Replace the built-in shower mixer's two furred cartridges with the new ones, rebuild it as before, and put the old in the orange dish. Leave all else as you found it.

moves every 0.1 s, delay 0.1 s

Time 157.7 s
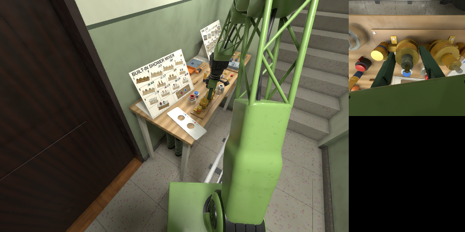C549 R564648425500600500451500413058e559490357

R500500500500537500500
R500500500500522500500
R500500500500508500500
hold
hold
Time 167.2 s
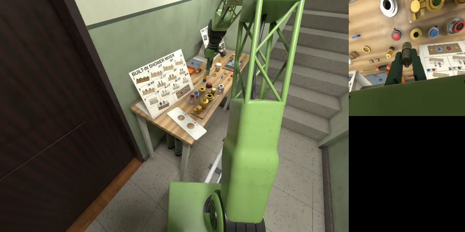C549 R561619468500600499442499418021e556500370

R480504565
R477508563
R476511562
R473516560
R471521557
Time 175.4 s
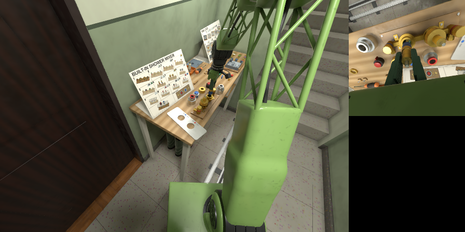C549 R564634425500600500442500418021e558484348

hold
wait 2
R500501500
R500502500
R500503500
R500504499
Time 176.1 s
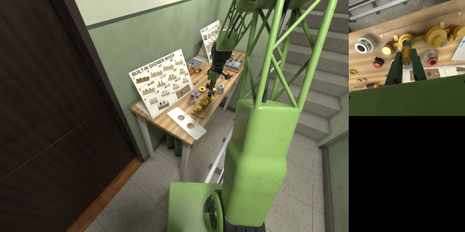C549 R564635425500600500442500418021e558485349

R500505500
R500505500
R500505500
R500505500
R500505500
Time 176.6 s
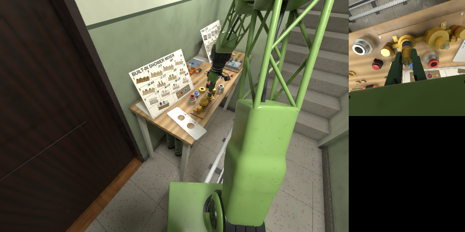C549 R564637425500600500442500418021e558486350

R500505500
R500505500
R500505500
R500504500
R500504500
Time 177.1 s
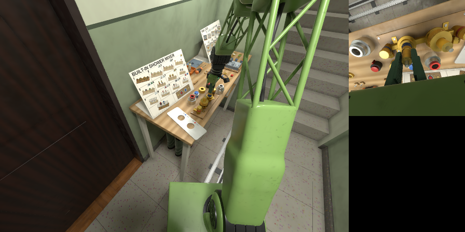C549 R564640425500600500442500418021e558487352

R500505500
R500505500
R500504500
R500504500
R500505500
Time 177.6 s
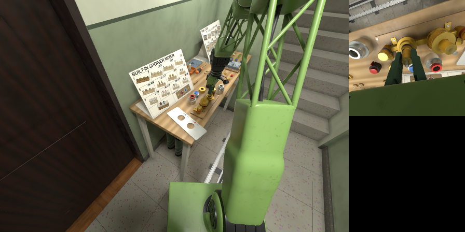C549 R564643425500600500442500418021e558488354

R500505500
hold
hold
R500500500
hold
R500500500500500500540
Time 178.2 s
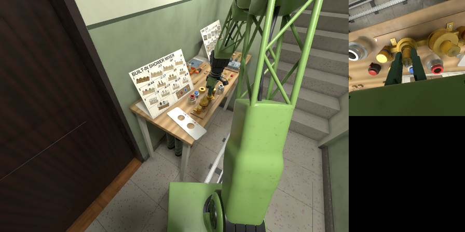C549 R564645425500600500442500418021e558489355

R500500500500500500540
R500500500500500500540
R500500500500500500534
hold
hold
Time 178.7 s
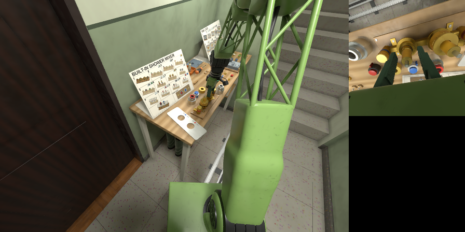C549 R564645425500600500442500418063e558489355

R500499500
R500490500
R500480500
R500469499
R499465503500499500500
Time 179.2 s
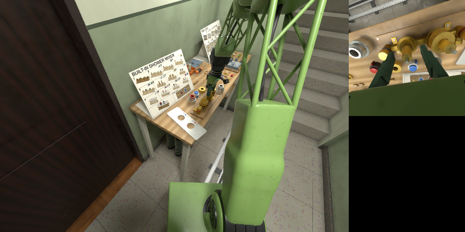C549 R564639425500600500442500418064e558485350

R495476519500495500500
R490495537500490500500
R487516547499484500500
R487527546500479500500
R488534541500477500500
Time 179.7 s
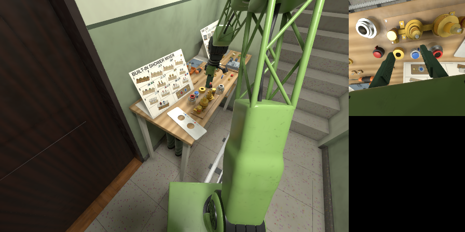C548 R559634440500600500458500409064e555492360

R490535533501477500500
R494531521501481500500
R498525510501487500500
R499514504501493500500
hold
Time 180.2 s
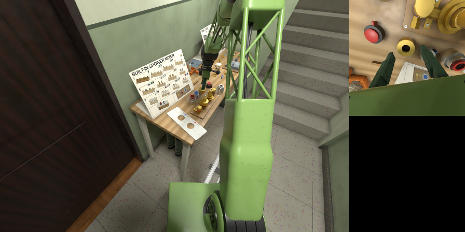C549 R556650452500600500490500400064e554502373

R500500500
hold
R500502500
R500511500
R500520500
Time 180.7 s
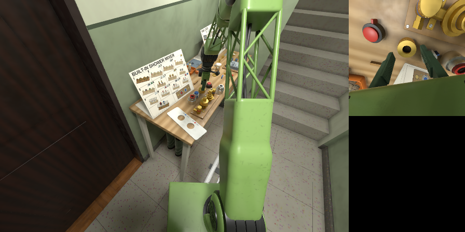C549 R556651452500600500491500400064e554503374

R500523500
R500518500
R500511500
hold
hold
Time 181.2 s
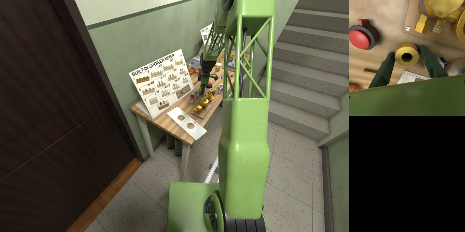C549 R556660452500600500491500400064e554507379

hold
R500500500500500500460
R500500500500500500460
R500500500500500500460
R500500500500500500460
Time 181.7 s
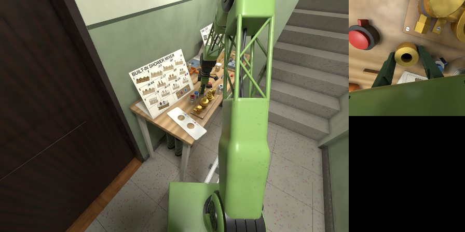C549 R556660452500600500491500400049e554507379

R500500500500500500490
R500500500500500500490
R500499500500500500490
R500495500
R500488499500497500500
R501475496500485500500
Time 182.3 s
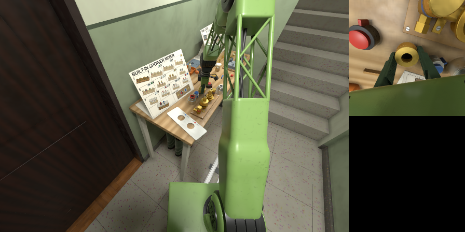C549 R556659452500600500491500400049e554506377

R503463491500472500500
R506454480500466500500
R509451470499465500500
R511453461499465500500
R512461456499464500500
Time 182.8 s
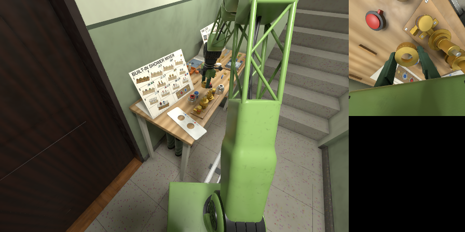C549 R559637443500600500543500410049e556490358

R512480456500464500500
R511500463500464500500
R507517478499465500500
R502522492499467500500
R500517500499479500500
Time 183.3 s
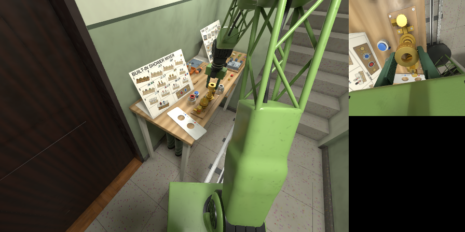C548 R564634425500600500589500455049e558485349

R500506500500492500500
hold
hold
hold
R500501500
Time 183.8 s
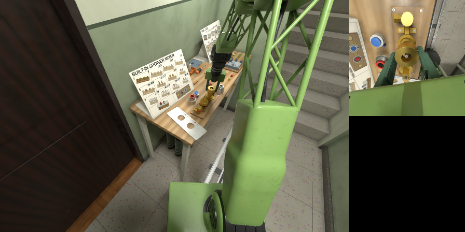C549 R564637425500600500594500467049e558486350

R499502500
R499504500
R500504500
R500505500
R500505500
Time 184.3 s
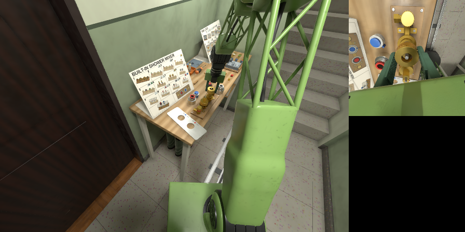C549 R563639425500600500594500467049e558487352

R500505500
R500505500
R500505500
R500505500
R500505500
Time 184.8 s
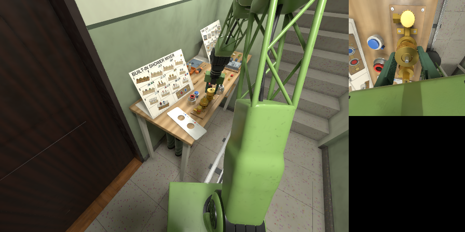C549 R563642425500600500594500467049e558488354

R500505500
R500505500
R500505499
R500506499
R500506500
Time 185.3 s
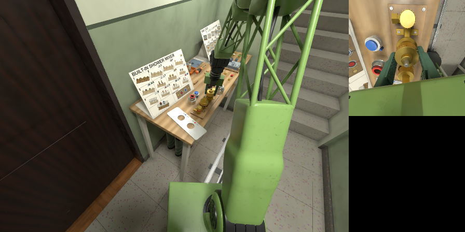C549 R563645425500600500594500467049e558489356

R500505500
R500504500
R500503500
R500501500
hold
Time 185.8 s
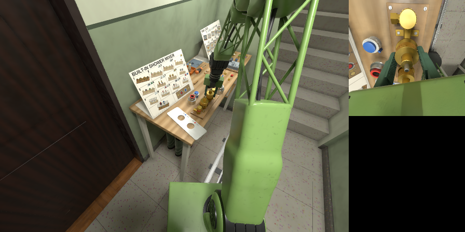C549 R563647425500600500594500467049e559490357

hold
R500500500500517500500
R500500500500534500500
R500500500500541500500
R500500500500541500500
R500500500500541500500
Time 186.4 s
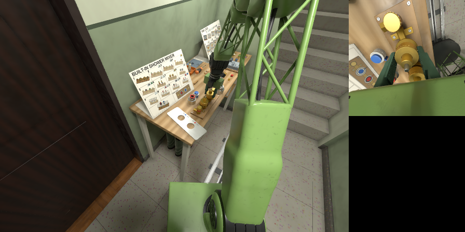C549 R563647425500600500564500423049e559490357

R500500500500541500500
R500500500500541500500
R500500500500541500500
R500500500500541500500
R500500500500541500500
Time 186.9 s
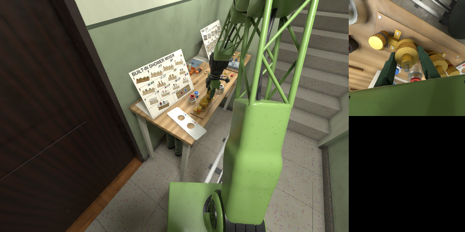C549 R563647425500600500493500400049e558490357

R500500500500541500500
R500500500500541500500
R500500500500541500500
R500500500500541500500
R500500500500541500500
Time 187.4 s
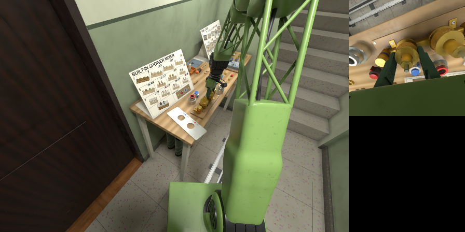C549 R563648425500600500431500427049e558490357

R500500500500541500500
R500500500500541500500
R500500500500541500500
R500500500500541500500
R500500500500541500500
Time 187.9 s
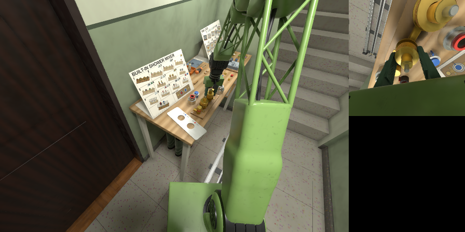C549 R563648425500600500400500502049e558490358

R500500500500541500500
R500500500500541500500
R500500500500541500500
R500500500500541500500
R500500500500541500500
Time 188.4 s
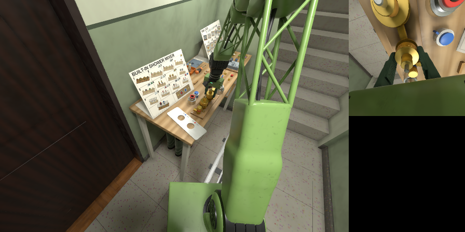C549 R563648425500600500429500571049e558490358

R500500500500541500500
R500500500500542500500
R500500500500542500500
R500500500500541500500
R500500500500541500500
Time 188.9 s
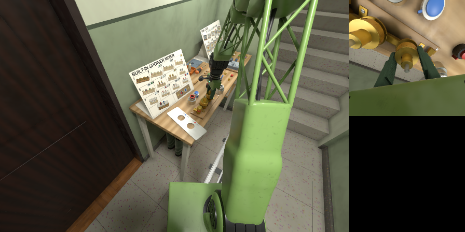C549 R564648425500600500498500600049e559491358

R500500500500541500500
R500500500500541500500
R500500500500541500500
R500500500500541500500
R500500500500541500500
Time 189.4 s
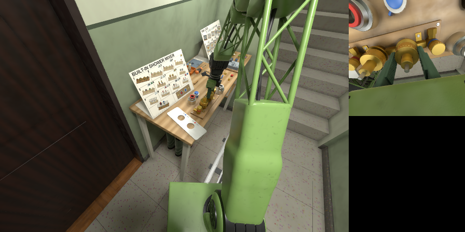C549 R564648425500600500567500574049e559491358

R500500500500541500500
R500500500500541500500
R500500500500536500500
R500500500500521500500
hold
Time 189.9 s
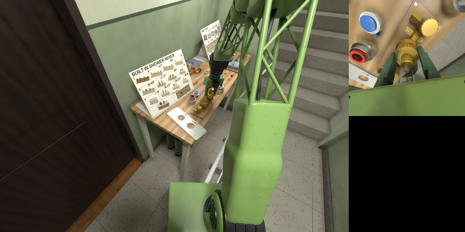C549 R563648425500600500598500519049e559491358

hold
R500500500500500500510
R500500500500500500509
hold
hold
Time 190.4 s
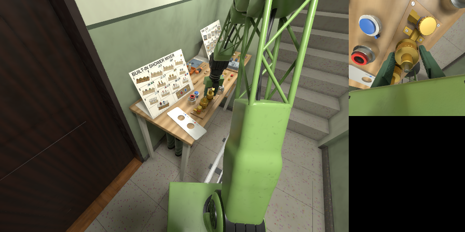C549 R563648425500600500598500519058e559491358

hold
R500500500500488500500
R500500500500471500500
R500500500500461500500
R500500500500459500500
R500500500500459500500
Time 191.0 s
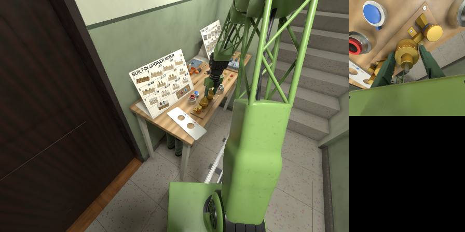C549 R563648425500600500582500558058e559491358

R500500500500459500500
R500500500500459500500
R500500500500459500500
R500500500500459500500
R500500500500459500500
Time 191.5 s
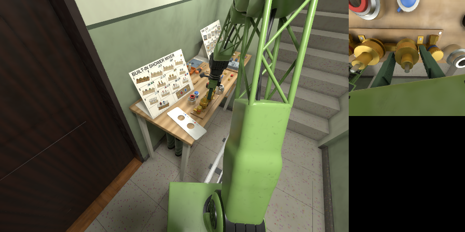C549 R563648425500600500519500598058e558491358

R500500500500459500500
R500500500500459500500
R500500500500459500500
R500499500500459500500
R500499500500459500500
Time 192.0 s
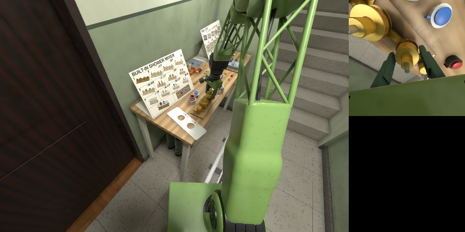C549 R563648425500600500446500584058e558490358

R500500500500459500500
R500501500500459500500
R500500500500460500500
R500499500500460500500
R500500500500459500500
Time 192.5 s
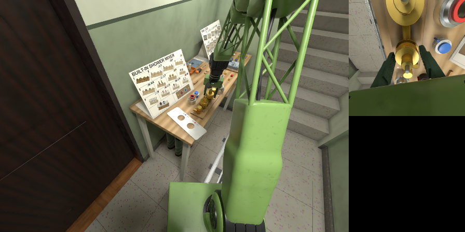C549 R563648425500600500403500524058e558490357

R500500500500459500500
R500500500500459500500
R500500500500459500500
R500500500500459500500
R500500500500459500500
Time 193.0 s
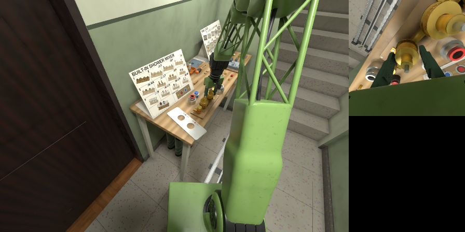C549 R563648425500600500413500451058e559490357

R500500500500459500500
R500500500500459500500
R500500500500459500500
R500500500500459500500
R500500500500459500500
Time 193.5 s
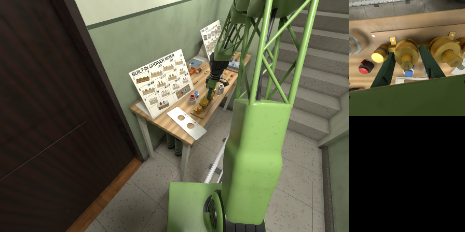C549 R563648425500600500471500404058e559490358

R500500500500459500500
R500499500500459500500
R500500500500459500500
R500500500500459500500
R500500500500459500500
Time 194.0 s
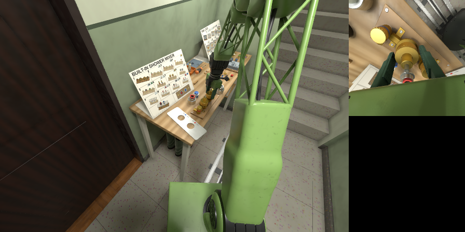C549 R563648425500600500545500411058e559491358

R500500500500459500500
R500500500501459500500
R500500500501461500500
R500500500500474500500
R500500500
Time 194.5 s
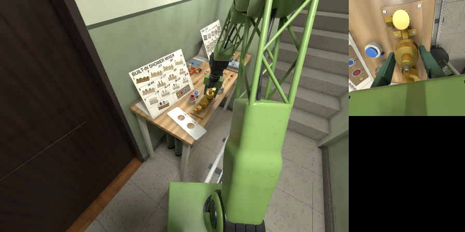C549 R563648425500600500593500464058e559490358

hold
hold
R500500500500500500460
R500500500500500500460
R500500500500500500460
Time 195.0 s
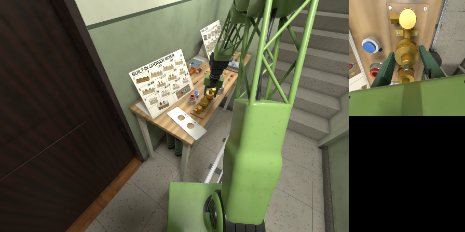C549 R563648425500600500594500467051e559490357

R500500500500500500460
R501500500500500500490
R501500500500500500490
R500500500500508500490
R500500500500524500500
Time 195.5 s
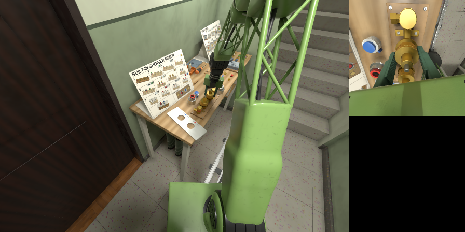C549 R563648425500600500593500463050e559490357

R500500500500536500500
R501500500500541500500
R501500500500541500500
R501500500500541500500
R501500500500541500500
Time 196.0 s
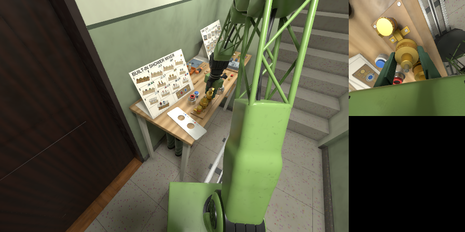C549 R563648425500600500546500411050e559490357

R501500500500541500500
R501500500500541500500
R501500500500541500500
R501500499500541500500
R501500499500541500500
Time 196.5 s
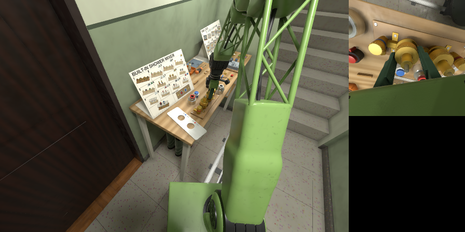C549 R563648425500600500472500404050e559490357

R501500499500541500500
R501500499500541500500
R501500499500541500500
R501500499500541500500
R501500499500541500500
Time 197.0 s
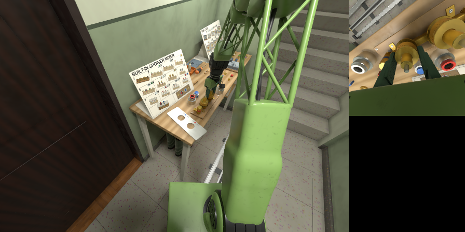C549 R563648425500600500413500450050e559490358

R501500499500541500500
R501500499500541500500
R501500499500541500500
R500500499500541500500
R500500499500541500500
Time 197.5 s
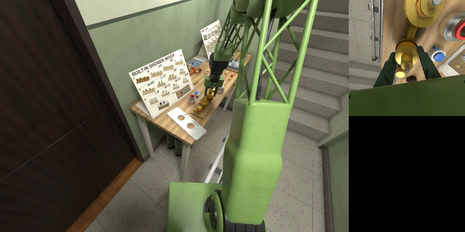C549 R563648425500600500403500523050e559490358

R500500499500541500500
R501500499500542500500
R500500499500542500500
R500500499500541500500
R500500499500541500500
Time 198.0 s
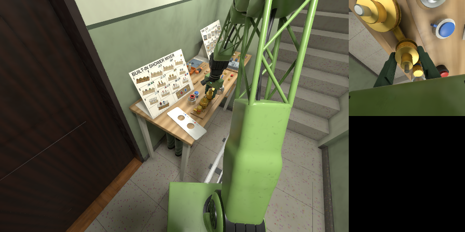C549 R563648425500600500446500584050e558491358

R500500499500541500500
R500500499500541500500
R500500499500541500500
R500500499500541500500
R500500499500541500500
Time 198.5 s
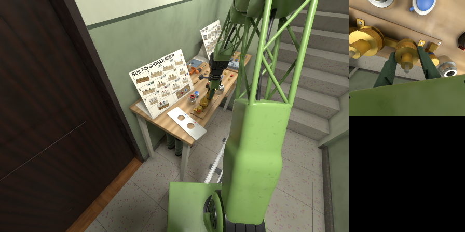C549 R564648425500600500519500598050e559491358

R500500500500541500500
R500500500500541500500
R500500500500541500500
R500500500500541500500
R500500500500541500500
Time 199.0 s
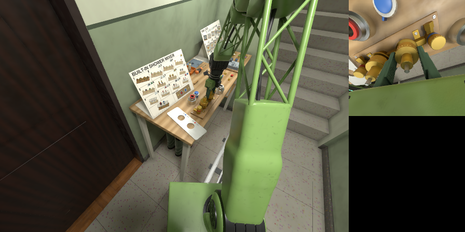C549 R564648425500600500582500558050e559491358

R500500500500541500500
R500500500500530500500
R500500500500514500500
hold
hold
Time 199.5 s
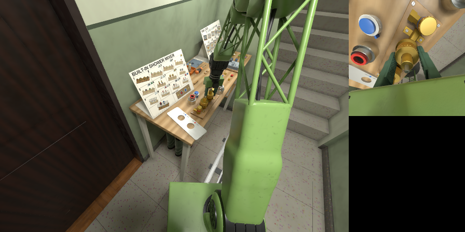C549 R563648425500600500598500519050e559491358

R500500500500500500510
R500500500500500500508
hold
hold
R500500500500496500500
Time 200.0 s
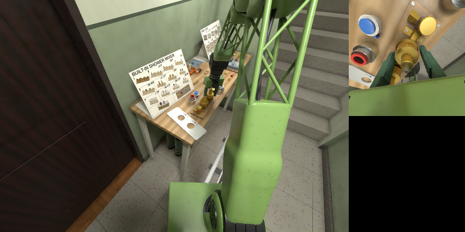C549 R563648425500600500598500519059e559491358

R500500500500482500500
R500500500500467500500
R500500500500460500500
R500500500500459500500
R500500500500459500500
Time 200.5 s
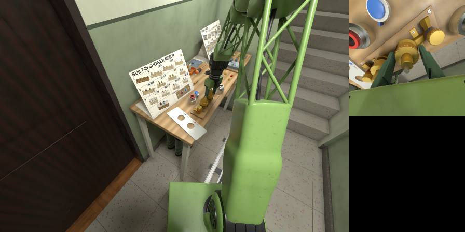C549 R563648425500600500573500568058e558491358

R500500500500459500500
R500500500500459500500
R500500500500459500500
R500500500500459500500
R500500500500459500500
